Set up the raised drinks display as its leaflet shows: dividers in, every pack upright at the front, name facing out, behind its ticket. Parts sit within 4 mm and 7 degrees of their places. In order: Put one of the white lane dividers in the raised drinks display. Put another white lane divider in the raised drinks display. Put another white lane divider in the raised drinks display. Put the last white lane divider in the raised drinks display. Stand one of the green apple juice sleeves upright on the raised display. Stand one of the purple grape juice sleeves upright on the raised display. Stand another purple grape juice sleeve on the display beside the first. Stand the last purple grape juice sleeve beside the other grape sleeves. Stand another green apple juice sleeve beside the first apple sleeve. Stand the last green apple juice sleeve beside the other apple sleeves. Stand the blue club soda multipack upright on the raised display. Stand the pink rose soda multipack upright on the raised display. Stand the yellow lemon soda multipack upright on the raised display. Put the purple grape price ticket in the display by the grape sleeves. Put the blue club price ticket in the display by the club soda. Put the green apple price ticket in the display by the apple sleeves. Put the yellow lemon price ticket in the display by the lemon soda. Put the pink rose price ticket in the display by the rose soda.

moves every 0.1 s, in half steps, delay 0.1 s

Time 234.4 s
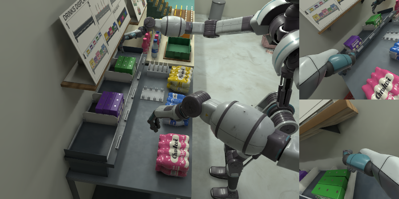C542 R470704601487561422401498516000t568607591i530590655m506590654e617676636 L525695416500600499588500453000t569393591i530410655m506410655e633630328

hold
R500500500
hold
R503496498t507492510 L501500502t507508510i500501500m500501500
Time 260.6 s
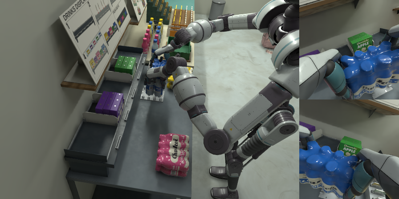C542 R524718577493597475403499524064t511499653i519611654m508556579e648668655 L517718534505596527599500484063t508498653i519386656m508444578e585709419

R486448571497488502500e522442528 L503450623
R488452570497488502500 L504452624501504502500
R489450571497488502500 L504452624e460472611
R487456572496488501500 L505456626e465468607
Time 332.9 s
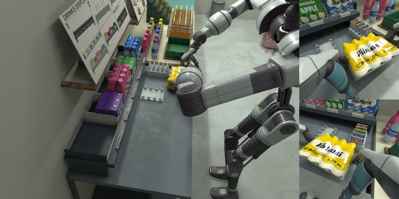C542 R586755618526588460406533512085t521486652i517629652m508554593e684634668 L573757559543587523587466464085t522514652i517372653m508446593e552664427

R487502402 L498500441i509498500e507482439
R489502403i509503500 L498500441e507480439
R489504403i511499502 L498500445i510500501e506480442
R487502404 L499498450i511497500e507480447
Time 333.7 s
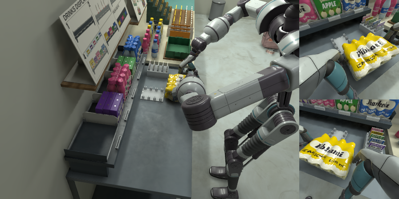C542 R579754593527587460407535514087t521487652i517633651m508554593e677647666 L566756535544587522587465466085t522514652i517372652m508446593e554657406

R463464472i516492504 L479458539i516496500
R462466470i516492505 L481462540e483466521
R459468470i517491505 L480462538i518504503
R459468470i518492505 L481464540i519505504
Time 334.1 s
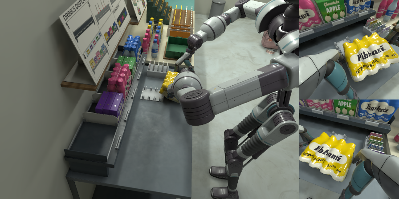C542 R572748594527588460408536516086t521487652i517630652m508554593e673649665 L559750538544587522588463469088t522514652i517365650m508446593e551651409

R470468467i519492504 L490462538i519506504
R483466465 L504460534i520507504
R506466459i520492504 L527460528i521509505
R525468456i521494503 L546464521i522513507e498484497
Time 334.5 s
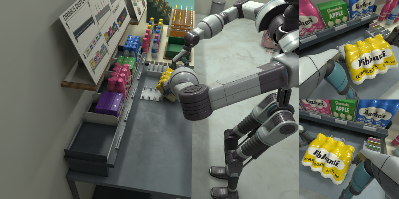C542 R567743595527588460408536517084t521487652i517627653m508555593e673648666 L554745539544587522588463471090t522514652i517362649m508446593e550648410

R536474453i522495503 L559468518i522515507e499490496
R540480453 L561474518i523517508e501496494
R541488454i523496503 L563484520i523518508e502504496
R541496454i524495503 L563490520i524519508e502508496
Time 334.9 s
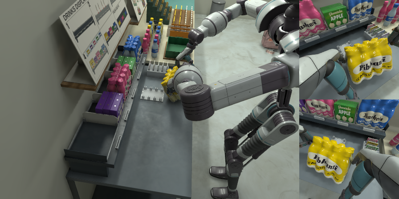C542 R575739593526588461408535517085t521487652i517628652m508554593e678641667 L562741537542588523589464472089t522514652i517364649m508446593e551648407

R541502454 L564496519i524519508e503510498
R543506453 L567500519i524519507e502512499
R541510454 L565506520i523518507e501512502
R534512457i524496502 L556508522
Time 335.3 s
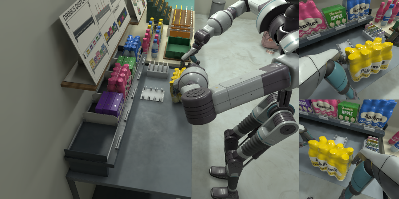C542 R584738591525589462407533516083t521487652i518625653m508554593e682635668 L570741534540588523590466472085t522514652i517372652m508446593e553651405

R516508467 L535502522
R504504478i524496502 L519498516i523511504
R503504491i524494503 L512500504i523510504
R505504504i523493504 L507500493
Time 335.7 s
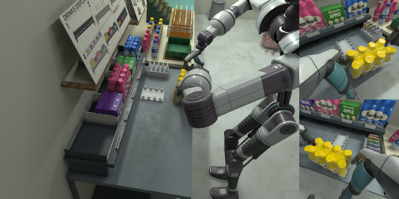C542 R587739591525588460407533515083t522487652i519626653m508554593e684633668 L573741533541588523589466469084t522514652i518375654m508446593e554652402

R506502513i520491503 L505498482i521509503e505478469
R507500517i515490503 L502496479i517508503e509476467
R509496523i510491502 L498494472i512505501e513478462
R511496526i504494501 L497496468i507500500e514480461
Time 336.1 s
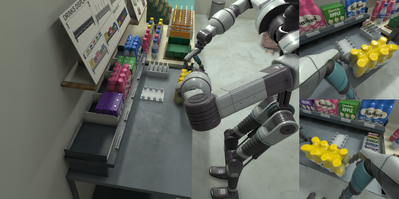C542 R588740596527587459406534510080t522487652i536619656m508554593e686629668 L573742527544587522587466464081t522514652i535380657m508446593e556648396

R509500520i497499500 L498500477i501496499
Ri487510498 Li488491497
Ri485513497 Li484491497
Ri488511496 Li486493497
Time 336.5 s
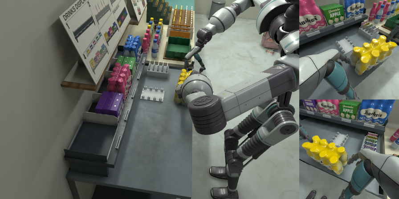C542 R590740599528587459406534506082t522486652i532622656m508554593e687627668 L572741524545586522585466460083t522514652i533375655m508446593e557647392

Ri493505498 Li492497498
hold
hold
hold
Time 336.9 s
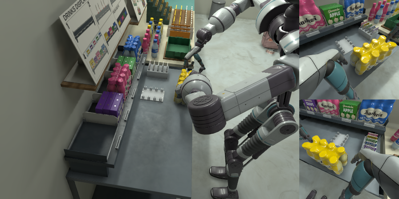C542 R590740600528586459406534506085t522487652i522630653m508554593e687627668 L572741524545586522585466460083t522514652i522375654m508446593e557647392

hold
hold
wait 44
R493504497503502505500 L496504505499498506500
R488510494508506511500 L492508510499494513500
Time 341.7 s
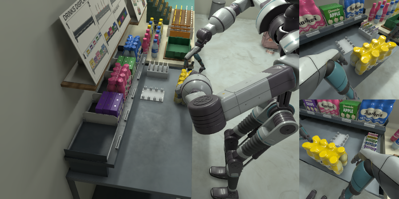C542 R589740599527587459406532507085t522487652i522630653m508554593e687628668 L572741524544587522586467460083t522514652i522376654m508446593e557647393

R483514490509510516500 L489512515500490517500
R480514489511510519500 L487514519500490522500
R479516488512510521500 L486516522500490524500
R476518487512512524500 L487518524501488526500
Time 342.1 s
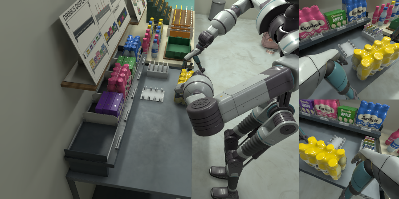C542 R584743598513593465403519515085t522487652i522630653m508554593e686630668 L568745528529592525592480466083t522514652i522376654m508446593e558655396

R475518486512512524500 L486518525501488526500e501546533
R476518483513512522500 L487518526501488526500e500542539
R477514474511510519500 L492514535500490522500e498540546
R479510466508508514500 L501510540500492514500e497536551
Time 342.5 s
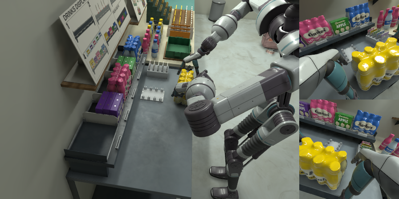C542 R579747594496596472403503524085t522487652i522630653m508554593e684638667 L565748534511596527596496474083t522514652i522376654m508446593e558664404

R484506463503504508500 L506506540501496509500e494526548
R488502465 L507502534
R494500477501500502500 L505502521
hold
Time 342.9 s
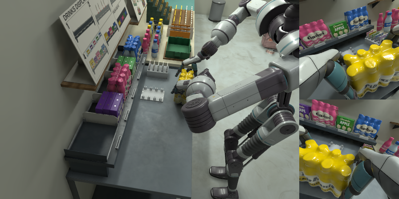C542 R576748587492596473403499526085t522487652i522630653m508554593e682646666 L566749541507596528597500476083t522514652i522376654m508446593e557668412

hold
hold
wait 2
Rt500505501i500493502 Lt500499500i499501500
Rt500509501i500489502 Lt500496501i499504500
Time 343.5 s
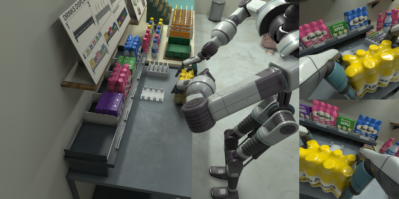C542 R576748587491596474403499526085t522487652i522630653m508554593e682646666 L566749541507596528597500476083t522514652i522376654m508446593e557668412

Rt500509501 Lt499494502i499504500
Rt500507500i500494500 Lt500491501i500497499
Rt500506500i500495500 Li500494499
Rt500501500i500495500
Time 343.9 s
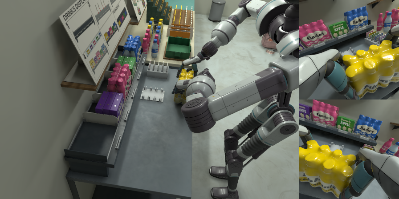C542 R576748587492596474403499526070t522496653i522618655m508554593e682646666 L566749541507596528597500476072t522506654i521382656m508446593e557668412

Ri500494500 Lt500499500i500498499
Ri500495500 Lt500484503i501516503m500500497
Rt500507501i500498500 Lt501469503i502532504m500501496
R500500500t500523502i501484501m500500498 Lt501461501i502538502
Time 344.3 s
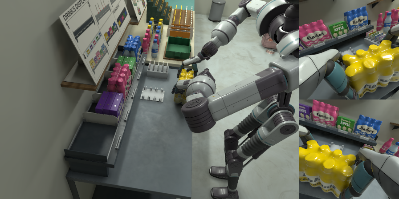C542 R576748587491596474403498526068t521495653i522613654m508554593e682646666 L566749541507596528597500476066t521502654i522385656m508446592e557668412

Rt501537500i502470499m500499496 Lm500500496
Rt502544498i503461497 Lt502462499i502532500m500500496
Rm500500496 Lm500500496
Ri505461496m500500496 Lm500500496
